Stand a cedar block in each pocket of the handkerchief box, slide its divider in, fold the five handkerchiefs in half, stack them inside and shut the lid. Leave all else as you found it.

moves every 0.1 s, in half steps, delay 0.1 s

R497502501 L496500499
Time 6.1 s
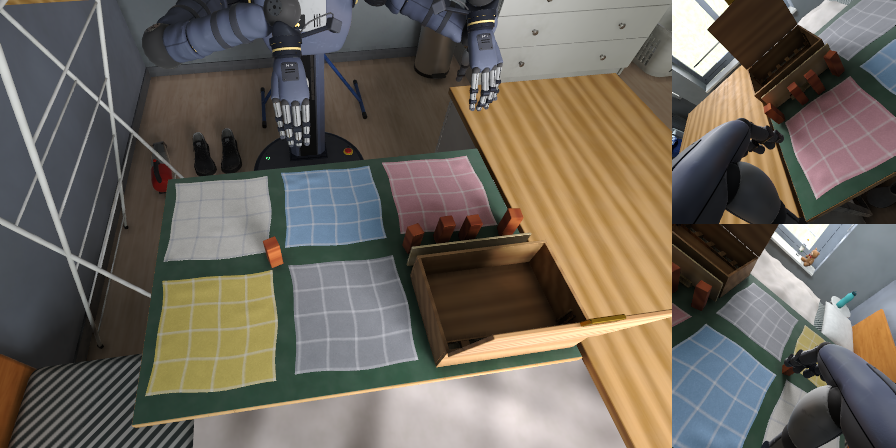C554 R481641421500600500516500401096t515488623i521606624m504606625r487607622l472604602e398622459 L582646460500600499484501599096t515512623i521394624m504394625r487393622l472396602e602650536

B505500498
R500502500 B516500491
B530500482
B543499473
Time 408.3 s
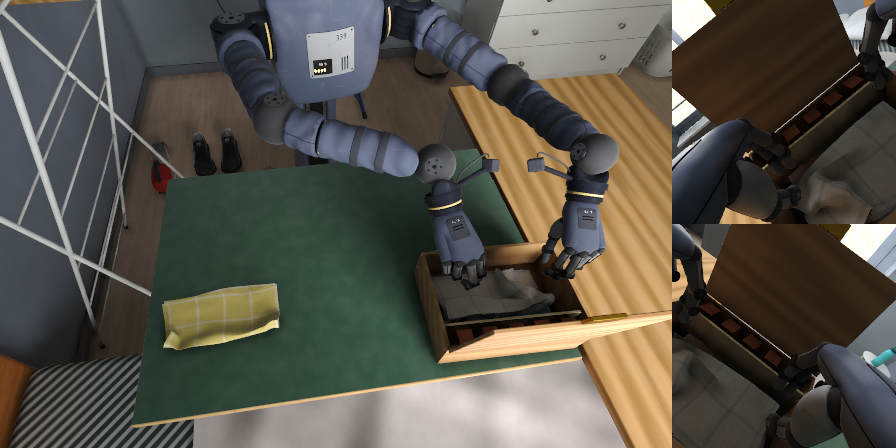C554 R564664342517598488529483406027t515526625i523568625m506568625r490540566l478539559e472621399 L607665347491599488505513599016t515468625i524438626m506437625r490460566l479461560e603638453

R471498503 L489516502516498480500t500495500i500506500m500505500
R469496504502500501500 L490518503516496480500t500495500i500506500m500505500
R467498503502500501500 L489518502516496480500t500494500i500507500m500505500
R467496503504502499500 L487522502517498481500t500494500i500506500m500505500
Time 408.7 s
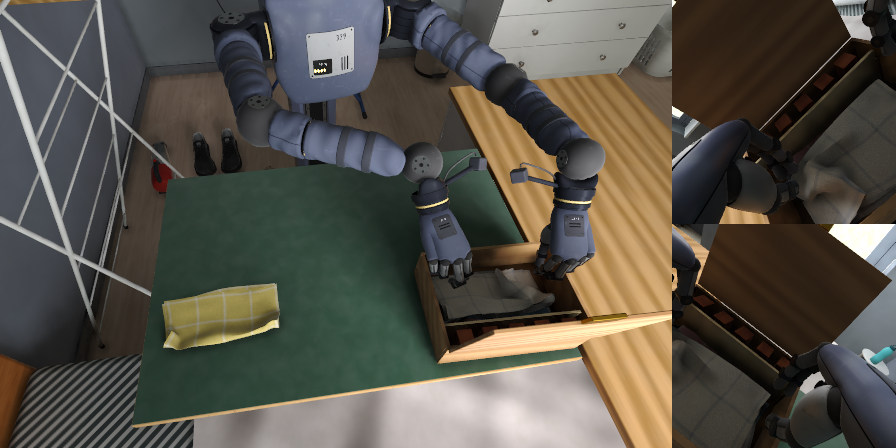C554 R557663342517598489529484406028t515525625i523568625m506568626r490540566l478539559e466620397 L606669348504600499504501600004t515463625i524445626m506443625r490460566l479461560e600635450

R467498503 L489522500517498483500m500505500
R469498504502500501500t500497500i500504500m500504500 L489522500514500486500t500494498i499504498m500503499
R470498506t500496500 L492526504510500489500t501489496i498506498m499505498r500499498l500499498
R472496507502500501500 L492530506508500490500i498505498r500500497l501500497
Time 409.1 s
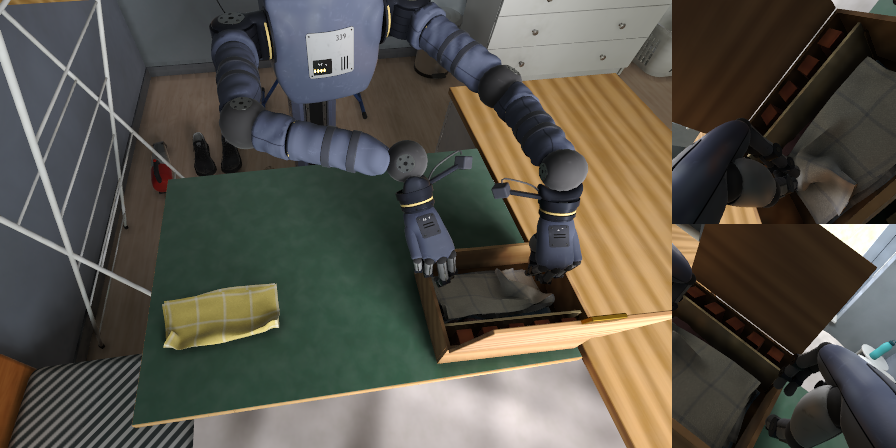C554 R551663343517598490528486405031t515524625i523570625m506570626r490540566l478539559e458620395 L604674348516598510503489599000t515458625i524449626m506448625r490460566l479461560e595634446

R472498507 L494534506508500490500t500495499i499503499m500502499r500500497l501500497
R473498505502500501500 L492536504508502490500t500496499m500501499r500500497l500500497
R473498505 L492538504509502493500r500500497
R473498505502500501500 L494536504506502494500i500502499r500499498l500499499
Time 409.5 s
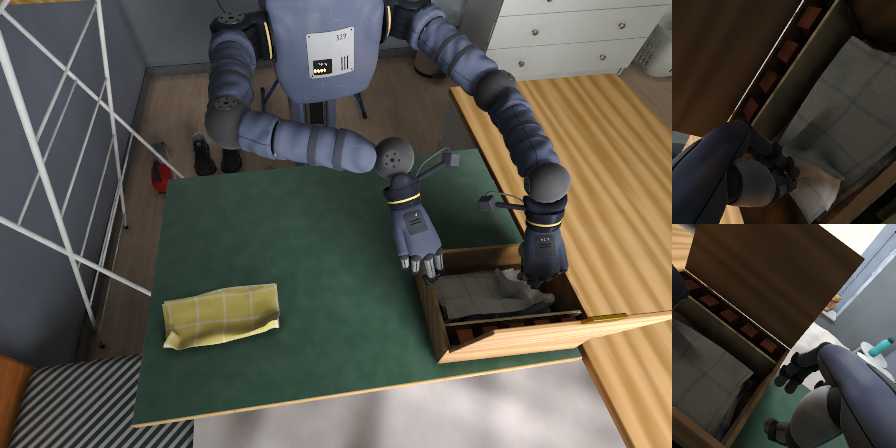C554 R545663344517598491528487405035t514522625i524572625m506572626r490540566l478539559e452619394 L602681349523596516502483599000t515457625i524449626m506448625r490460562l479461556e593636445

R479498505 L494530504504502495500l500499500
R483498505 L497522503504500495500t501493497i499505498m500503498r500499500
L497512501t502485494i497509497m500506497l500500499
Lt502480492i496511496m499509496r500499498l500499498e501496498
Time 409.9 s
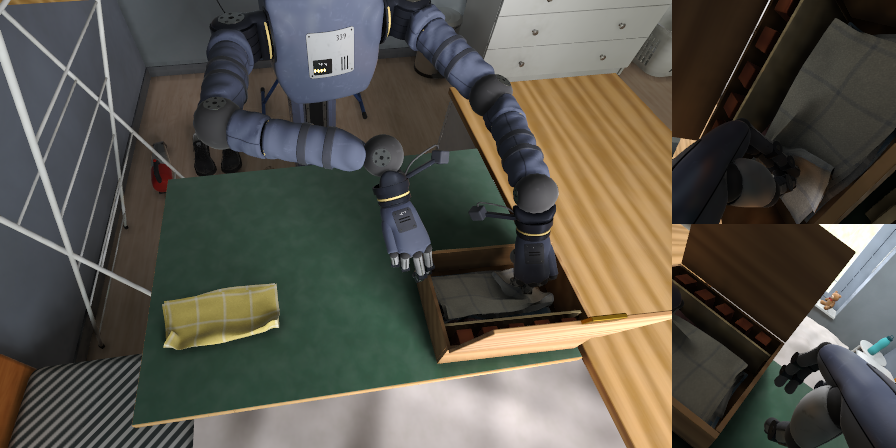C554 R540662345516598492528487405035t514522625i524572625m506572626r490540566l478539559e447619393 L602687350526594519502479598000t515456624i524449625m506448625r490459561l479460555e591638444

hold
Lr499500497l500499498
Lt503482492i498511495r499499497l500499498
Ll500499498
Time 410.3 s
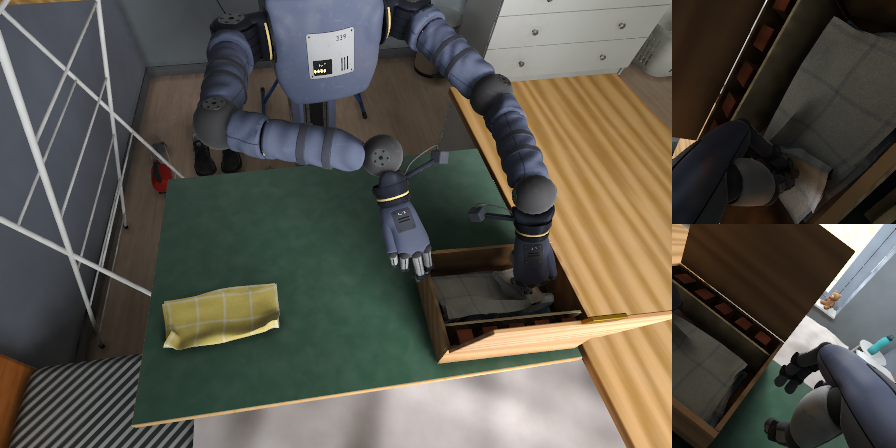C554 R540662345516598492528488405035t514522625i524572625m506572626r490540566l478539559e446619393 L602687350526594519502479598000t514454624i523450626m505449625r490458558l478459553e591638444

Lr500499498
Li496509496r500499499
hold
hold
Li497510496m501508495
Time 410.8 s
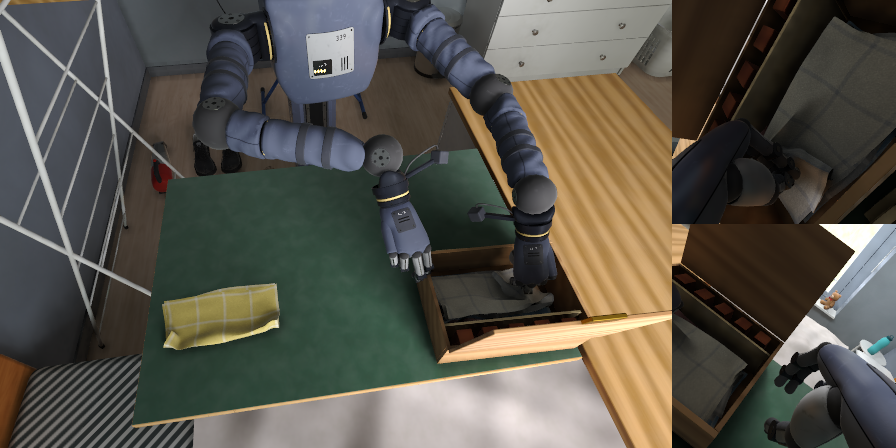C554 R540662345516598492528488405035t514522625i524572625m506572626r490540566l478539559e446619393 L602687350526594519502479598000t514453623i523451625m505449625r490457556l478458551e591638444

hold
hold
hold
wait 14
L502506501
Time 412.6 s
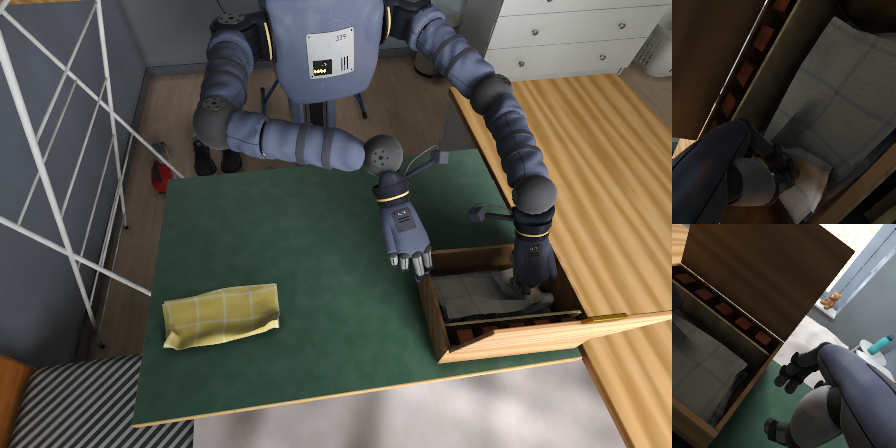C554 R540662345516598492528488405035t514522625i524572625m506572626r490540566l478539559e446619393 L602687350526594519502479598000t515454623i524450626m507448625r490457556l478458551e591638444

L503512503
L503514503
L503512503
L501508503
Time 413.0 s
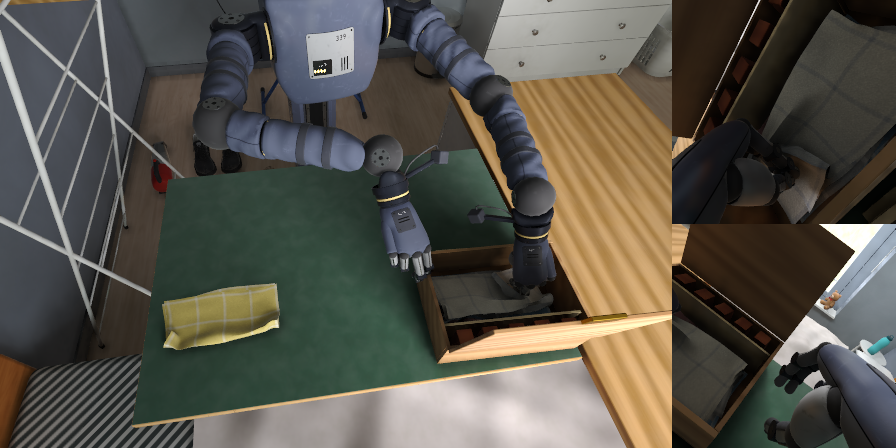C554 R540662345516598492528488405035t514522625i524572625m506572626r490540566l478539559e446619393 L602689351526594519502479598000t515454623i524450626m507448625r490457556l478458551e591639444

hold
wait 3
L500502500
hold
hold
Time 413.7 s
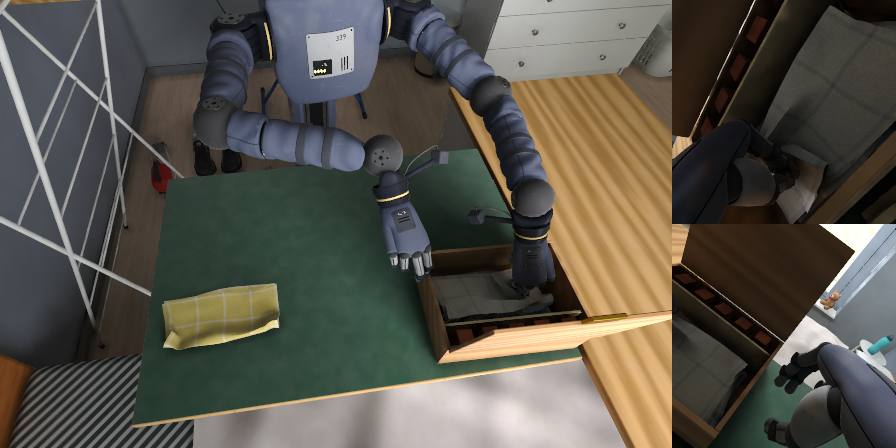C554 R540662345516598492528488405035t514522625i524572625m506572626r490540566l478539559e446619393 L602690351526594519502479598000t515454623i524450626m507448625r490457556l478458551e591640444

hold
L501502503
L506502502
L510502501
L513498500
L512498502
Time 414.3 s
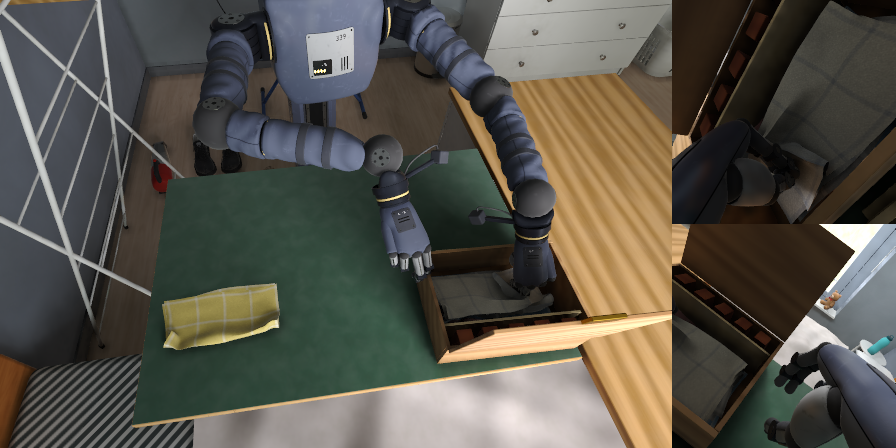C554 R540662345516598492528488405035t514522625i524572625m506572626r490540566l478539559e446619393 L603691351526594519502479598000t515454623i524450626m507448625r490457556l478458551e592640445

L514500503
L514504503
L514504503
L514502503
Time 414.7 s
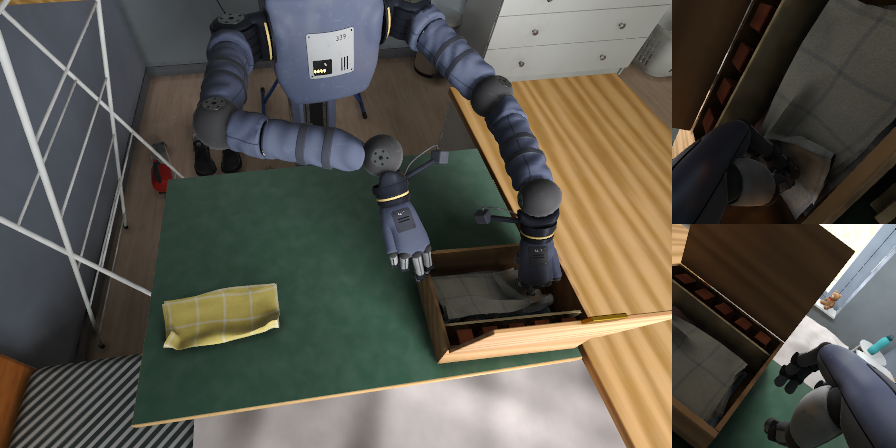C554 R540662345516598492528488405035t514522625i524572625m506572626r490540566l478539559e446619393 L606691352526594519502479598000t515454623i524450626m507448625r490457556l478458551e592640445

L514502503
L514504503
L514504503
L514502503
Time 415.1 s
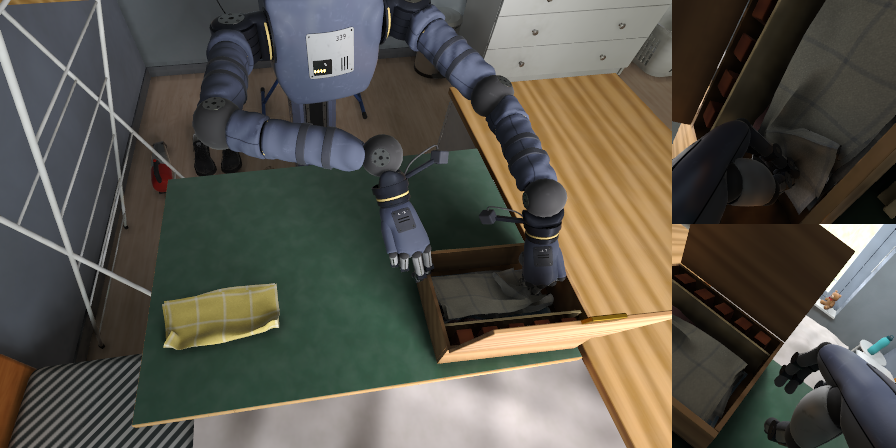C554 R540662345516598492528488405035t514522625i524572625m506572626r490540566l478539559e446619393 L609692352526594519502479598000t515454623i524450626m507448625r490457556l478458551e592640445

hold
hold
hold
hold
L498494499
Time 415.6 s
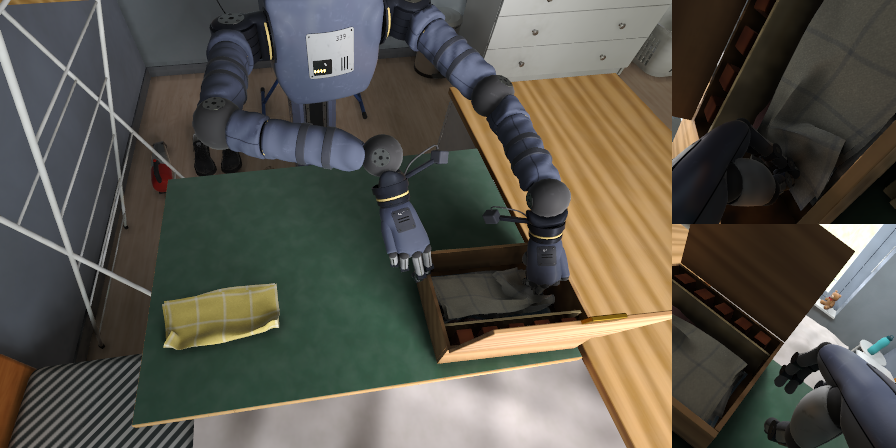C554 R540662345516598492528488405035t514522625i524572625m506572626r490540566l478539559e446619393 L611692352526594519502479598000t515454623i524450626m507448625r490457556l478458551e593640445

L497488497
L495484496500502500500
L490486499
L480492497
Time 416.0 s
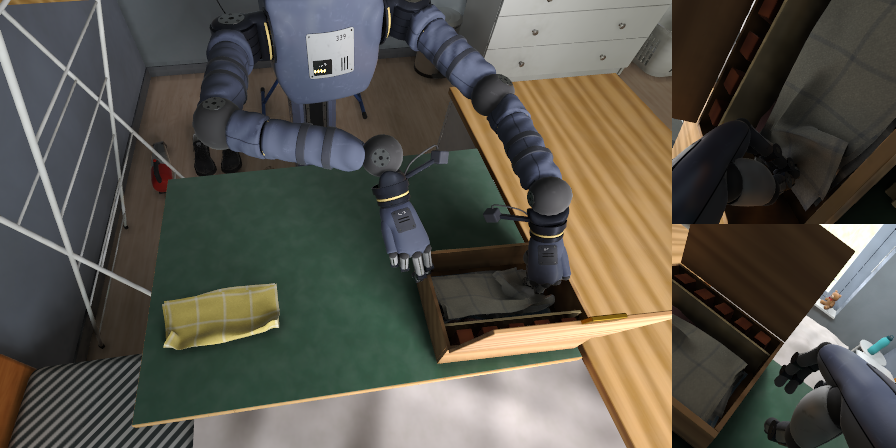C554 R540662345516598492528488405035t514522625i524572625m506572626r490540566l478539559e446619393 L610690352527594519503479598000t515454623i524450626m507448625r490457556l478458551e592639445

L472498496
L465500496t501495498i499504498m499503499r500499498l500499498
L467502497t501501499i500500499m499500500r500500499l501500500
L478504496r500501503l501502502
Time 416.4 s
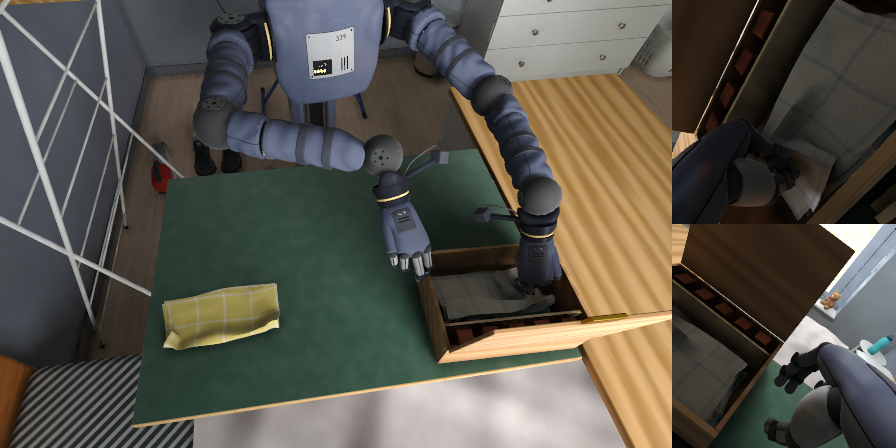C554 R540662345516598492528488405035t514522625i524572625m506572626r490540566l478539559e446619393 L604689351527594519503479598000t515454624i524450625m507448625r490456555l478457550e592639445

L490508499t501499499i500501500r500502505l501502504
L496510501t501495498i499504499m499502499l501502504
L497512501t502488495i498508497m499506497l500500502
Lt503482493i497511496m499509496r500500499l500500499
